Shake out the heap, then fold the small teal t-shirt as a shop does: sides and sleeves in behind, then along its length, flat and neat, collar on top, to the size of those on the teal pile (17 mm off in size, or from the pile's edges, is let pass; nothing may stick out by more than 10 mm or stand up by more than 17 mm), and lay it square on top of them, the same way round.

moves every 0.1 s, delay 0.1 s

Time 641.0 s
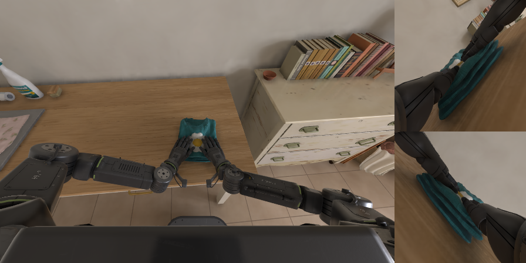C554 R515654323486591540470458586025t547587562i523621581m504630585r485622581l466603572e598608260 L486654323515590540468543415025t547413563i522380581m504371586r485378581l467396572e405589286 E500554

R500504499 L499504500
R501504500t499500500r500499502 L499504499
R501504500 L499504499m500502502
R501504500t499500500i500499502 L499504500r500501502
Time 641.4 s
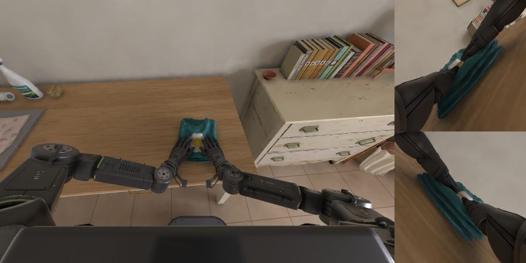C554 R515655323486591540470458585025t546587562i522621581m504630585r485623581l466603571e598608260 L486655323515590540468543416026t547413563i522379581m504370585r485378581l467396572e405590286 E500554

R500505499499500499500t498500500m500497503 L499505500t499500500
Rt497501501r499498502 Lm500503502
Rt496501501m500497504 Lt499500500r499502502
Ri500498501r500498501 Lt498499500i501502502m500503503
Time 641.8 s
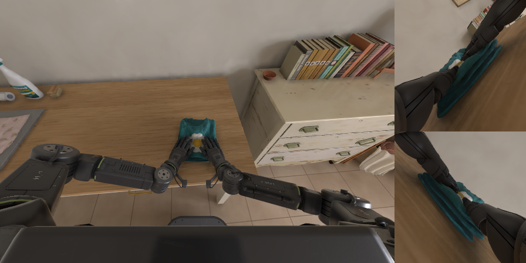C554 R515655323486590540470457585024t544588562i522621581m504630585r485622582l466603571e598608260 L486655323515590540468543416025t546413562i522379581m504371584r485377581l467396571e405590286 E500554

Rt499500501m500496504r500498501 Lt496499500r499502502l499500499
R501503500i500499500m500498502 Lm500503504
Ri500498501m500497502 Lt498500501l499501499
Ri500498500m500496503r500498502 Lr500502502
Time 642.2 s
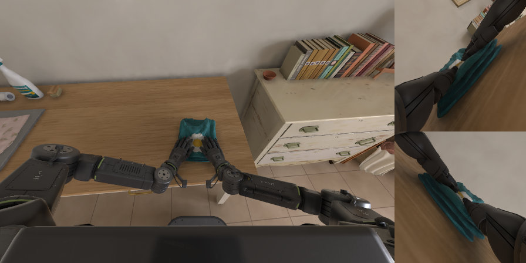C554 R515655323486590540470457585023t543588562i522620583m503629585r485622581l466603571e598608260 L486656323515590541468543416024t543412562i523379581m504371585r485378581l466397571e405590285 E500554

Rt499499500r500498503 Lm500503504l500500501
Ri501500497m500497504r500498503 Li500502503r500503502
Rt500499501m500496504 Lt498500501l501500501
Rt498500501i500499501m500497504
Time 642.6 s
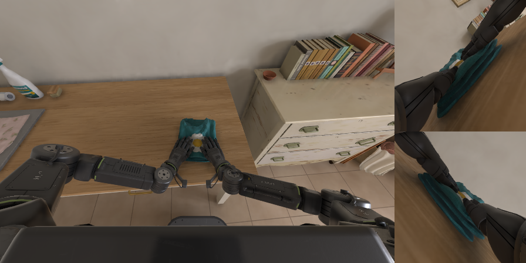C554 R515655323486590540470457585024t543588562i522620581m503629585r485622581l466603571e598608260 L486656323515590541468543416024t544412562i523379581m504371585r485378581l466396571e405590285 E500554

Ri500499501 Li500501501r499502503
Rm500496505 Lt498500501
Ri500499502 Li500501500m500504503
hold
Ri500498503 Lm500503503
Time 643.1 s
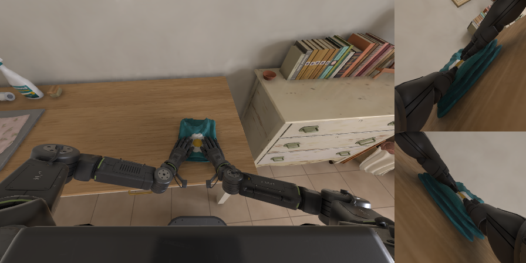C554 R515655323486591540470457585024t542588562i522620580m503629585r485622582l466603571e598608260 L486655323515590541468543416024t543412562i523380582m504371586r485379582l467397571e405590285 E500554

Ri500498503 Li500501499
Li500501499
Ri500499502 Li500501499
Ri500500501 Li500500497
Li500499496r500501502
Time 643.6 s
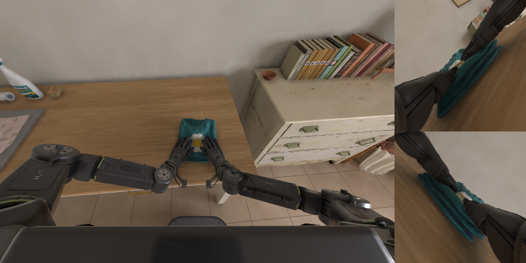C554 R515655323486590540470457585024t542588562i522620582m503629586r485622582l466603571e598608260 L486655323515590541468544416024t543412563i522380582m504371586r485379582l467397571e405590285 E500554

Lt499499500i500499496
Li500501499
Lt499500500r500502502
R501502499m501496504 L499501500t500501500m500503504
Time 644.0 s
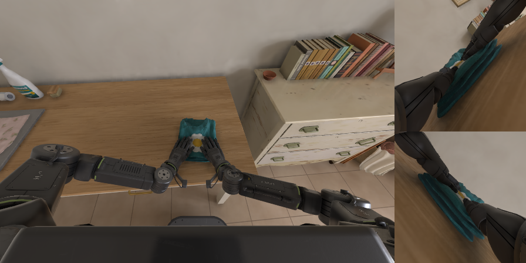C554 R515655323486590540470457585024t542588562i522621581m503629586r485622582l466603571e598608260 L486656323515590541468543416024t543411562i522379577m504371585r485378582l467397571e405590285 E500554

R501500500t499501500 L499499500i501501502
R501498500 L499497500t500500501i501501503r500502501
R501496500 L500496500t498499501i501501503r499502501
R501495500t501499501 L500494500t498500501i500502504m500503503r499502500
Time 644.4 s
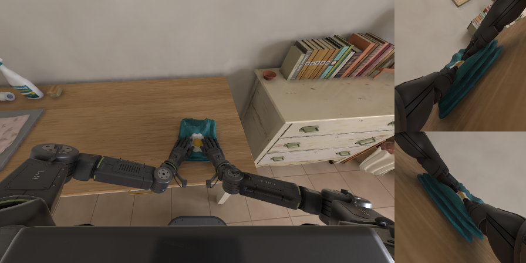C554 R515655323486591540469458585023t542589562i522620582m504628586r485621582l466603572e598608260 L486655323515590540468543416024t544412562i523379579m504372587r486381585l467397571e405590285 E500554

R501493500i501499500m500497503 L500493500t499501500i500503504r499498495
R500492500m500498503 L499492500i500502503r499499496
R500490500m500499502r500500501 L499491500i500500501m500501501r500498496
R500489500i500501499m500499501 L500489500t500499500m501500500r500498499
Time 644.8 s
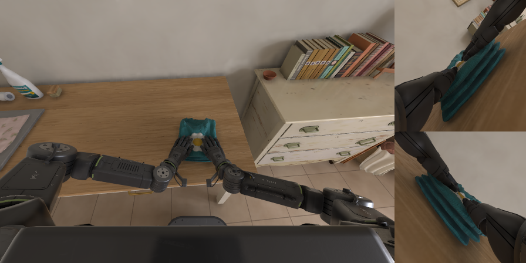C554 R515652322486591539469458586023t543588563i523619582m504627588r485620583l466603572e598607260 L486652323515591540468542415022t542412562i523381583m504373588r485380581l467397571e404588285 E500554

R500488500t503500500i499501500r500501500 L500488499t502499500i500499499m500499499
R500488499i499501500m500501499r500502498 L500487499t502500500m500498498
R500488499t503500500m500502497 L500487500t503501500r500501502
R500487499 L500487500
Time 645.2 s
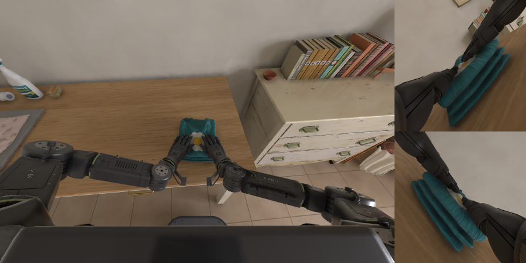C554 R515649322486591539469459586024t545588563i523621581m504627588r485621583l467603572e599606261 L486649323515591539468542415023t544412562i523380582m504372587r485378580l467397571e403587286 E500554

R500487500i500500499m500501498r500501498 L500487499
R500486500i500501499 L500486499
R500486500i500500499r500499501 L500486499t501500500
R500486499i500499500 L500486500
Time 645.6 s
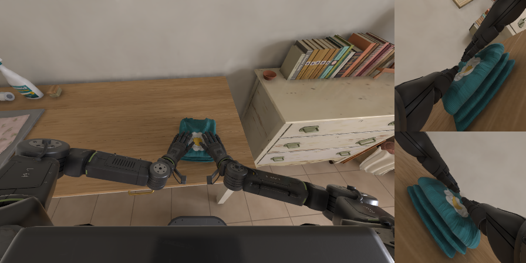C554 R515644323486591539469459586025t547587563i522621580m504628585r485623580l467603572e600605262 L486644323515591539468542415024t546413562i523380582m504372586r485379582l467397571e402585286 E500554

R500486499e503495506 L500486499
R500487499 L500487499
R500489499i500500501 L500489499
R501490498 L499490498
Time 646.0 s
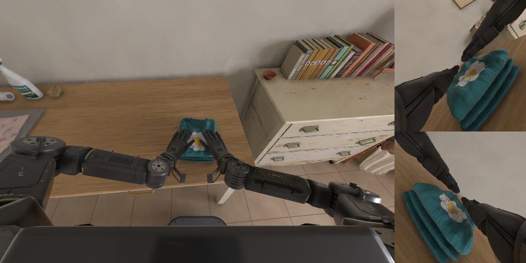C554 R515640323486591539469459586024t547587563i522620581m504628585r485622582l467603572e601604263 L486640323515591539468542415024t547413562i523380582m504372586r485379582l467397571e401583286 E500554

R501491497501500501500i500500501 L499491497501500500500
R502492495 L498492494
R503493493 L497493493
R504494492501500500500 L496494492501500499500
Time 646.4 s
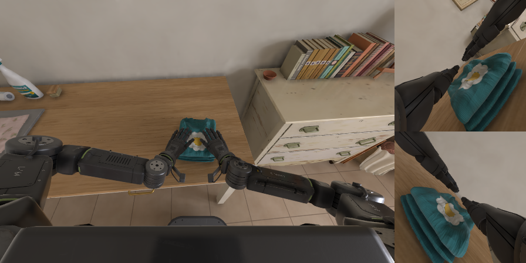C554 R515637322486591540470458585025t547587563i522620582m504628585r485622582l467603572e602603263 L486637322515590540468543415024t547413562i523380582m504372586r485379582l467397571e400581286 E500554

R505495491i500500499 L496495491
R505496491501500500500 L495496491
R504496491 L496496491
R504497492501500500500 L496497492
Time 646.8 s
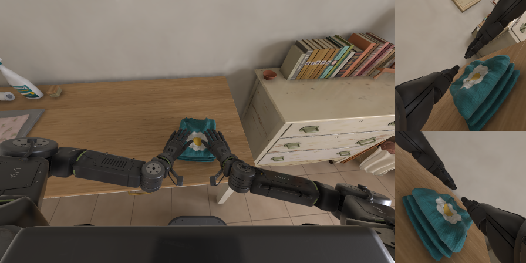C554 R517635319486590540470457585024t547587563i522620581m504628585r485622582l467603572e604602262 L484635319516590541469544416024t547413562i523380582m504372586r485379582l467397571e398581285 E500554

R503497493 L497497493501500500500
R502498495 L498498495
hold
hold
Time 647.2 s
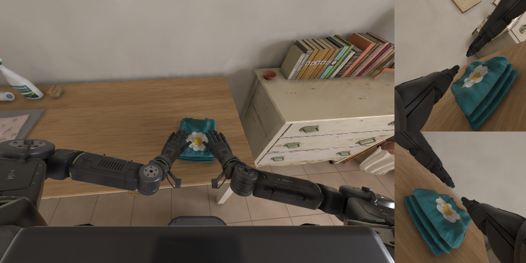C554 R518634317486590541470457585024t547587563i522620581m504628585r485622582l467603572e605601260 L483634318516590541469544416024t547413562i523380582m504372586r485379582l467397571e397581283 E500554

hold
R500500501
R500499503
R499499505
R499499507
R499499507
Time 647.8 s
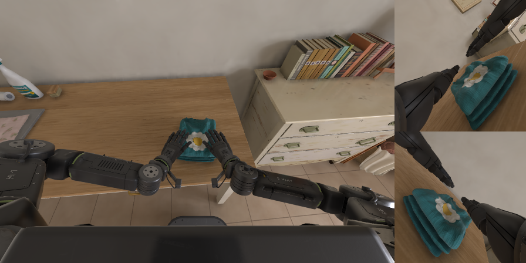C554 R518634318486590541470456585024t547587563i522620581m504628585r485622582l467603572e605601261 L483634318516590541469544416024t547413562i523380582m504372586r485379582l467397571e397581283 E500554

R499499508
R498498508
R498498509
R498499509
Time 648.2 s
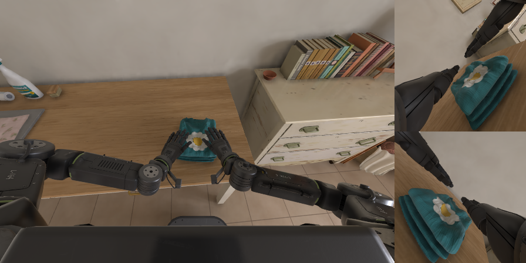C554 R517634321486590541470457585024t547587563i522620581m504628585r485622582l467603572e604601262 L483634318516590541469544416024t547413562i523380582m504372586r485379582l467397571e397581283 E500554

R499499510
R498499510e498497508
R498499510e498497509
R498499511
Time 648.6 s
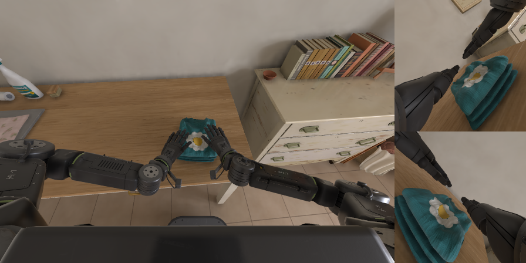C554 R517634324486590541470457585024t547587563i522620581m504628585r485622582l467603572e603601264 L483634318516590541469544416024t547413562i523380582m504372586r485379582l467397571e397581283 E500554

R498499511
R498498512
R498499512
R499499512
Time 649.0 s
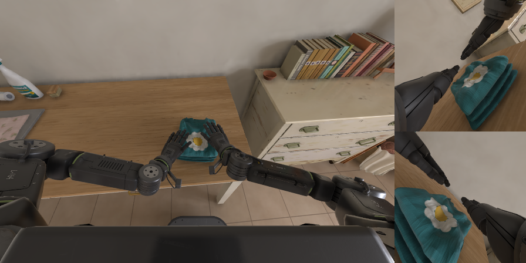C554 R516634329486590541470457585024t547587563i522620581m504628585r485622582l467603572e602601267 L483634317516590541469544416024t547413562i523380582m504372586r485379582l467397571e397581283 E500554

R499499512
R499499513
R498499513
R498499513
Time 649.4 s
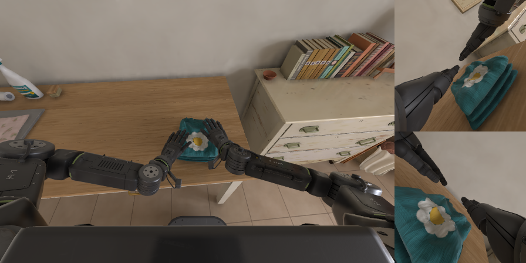C554 R516634333486590541470457585024t547587563i522620581m504628585r485622582l467603572e601601269 L483634317516590541469544416024t547413562i523380582m504372586r485379582l467397571e397581283 E500554

R498499512500500501500
R499499512
R499500513
R499501514500500500500
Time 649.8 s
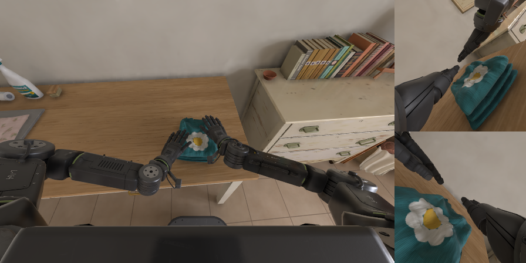C554 R515634337485590541470457585024t547587563i522620581m504628585r485622582l467603572e599600271 L483634317516590541469544416024t547413562i523380582m504372586r485379582l467397571e397581283 E500554

R498503514
R499505515499500499500
R499507514e494498510
R499508513
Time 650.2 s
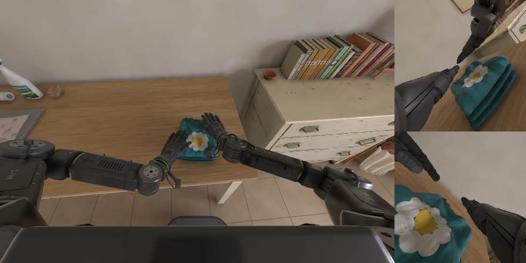C554 R514635342485590540470457585024t547587563i522620581m504628585r485622582l467603572e597600273 L483634317516590541469544416024t547413562i523380582m504372586r485379582l467397571e397581283 E500554

R499509511499500500500
R499509509
R500509506499500500500
R500509503
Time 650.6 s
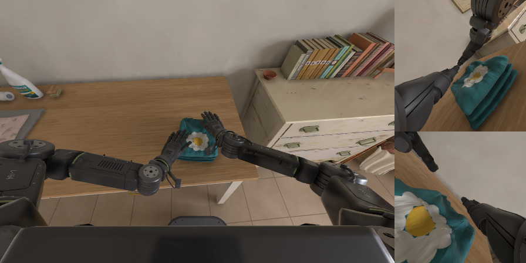C555 R514638347486591539470458586024t547587563i522620581m504628585r485622582l467603572e595600276 L483634317516590541469544416024t547413562i523380582m504372586r485379582l467397571e397581283 E500554

R500509500
R500510499
R500510499
R500510500
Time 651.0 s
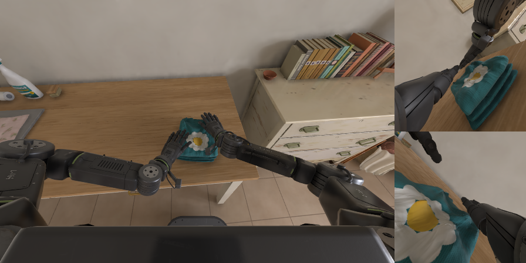C555 R514641348486591539470459586024t547587563i522620581m504628585r485622582l467603572e594601275 L483634317516590541469544416024t547413562i523380582m504372586r485379582l467397571e397581283 E500554

R500510500
R501510499
R501509499
R501509499
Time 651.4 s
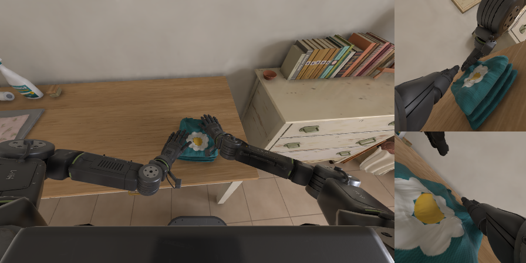C555 R514645348486591539470459586024t547587563i522620581m504628585r485622582l467603572e593603274 L483634317516590541469544416024t547413562i523380582m504372586r485379582l467397571e397581283 E500554

R500509500
R500508499
R500508499
R500507499
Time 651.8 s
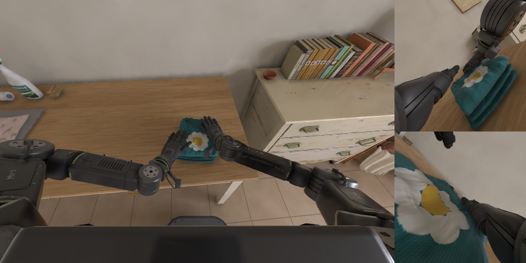C554 R514648348486591539470459586024t547587563i522620581m504628585r485622582l467603572e592604274 L483634317516590541469544416024t547413562i523380582m504372586r485379582l467397571e397581283 E500554

R500506499
R500504499
hold
hold
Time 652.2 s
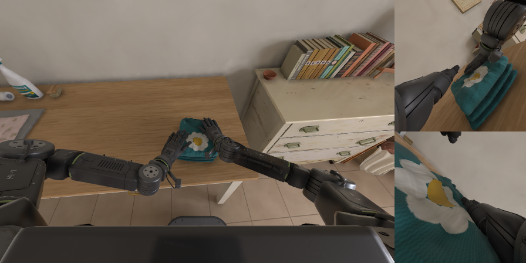C554 R514650348486591539470459586025t547587563i522620581m504629585r485622582l467603572e592605273 L483634317516590541469544416024t547413562i523380582m504372586r485379582l467397571e397581283 E500554

hold
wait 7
R500501499
R501502499499500499500
R501504499
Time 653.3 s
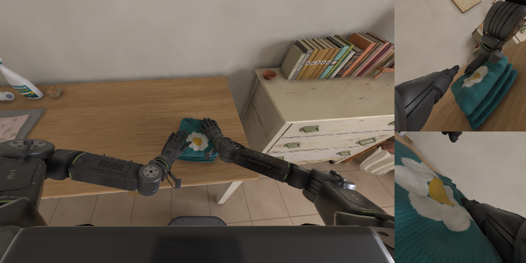C554 R514651348486591539470459586025t547587563i522620581m504629585r485622582l467603572e592605273 L483634317516590541469544416024t547413562i523380582m504372586r485379582l467397571e397581283 E500554

R501505499498500498500
R500504499
hold
Ri500500501
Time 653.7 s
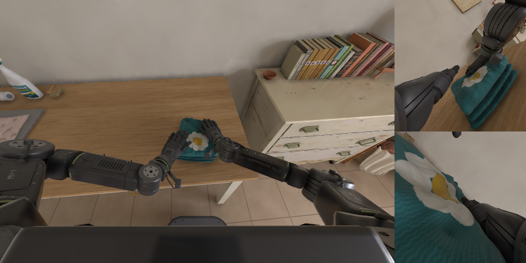C554 R514652348487592537469461587025t547587563i522621581m504629585r485622582l467603572e591605273 L483634317516590541469544416024t547413562i523380582m504372586r485379582l467397571e397581283 E500554

Rm499500501
hold
hold
Ri500499501
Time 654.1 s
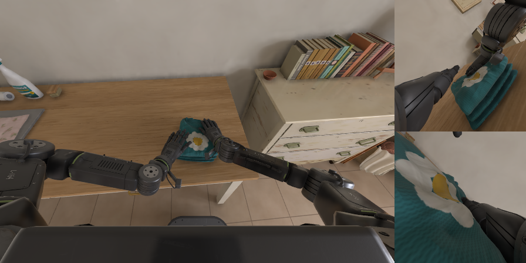C554 R514652348487592537469461587025t546587563i522621581m503630585r485622582l467603572e591605273 L483634317516590541469544416024t547413562i523380582m504372586r485379582l467397571e397581283 E500554

Rm500499501
hold
Rm500499501
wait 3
Ri501499501
hold
hold
Rt501500499
R500501499499500500500m500499501
R500503499i500499500
R500504499498500500500i500500499
R500505498t500499501e499497504
R500504499498500500500i500500501e499497504
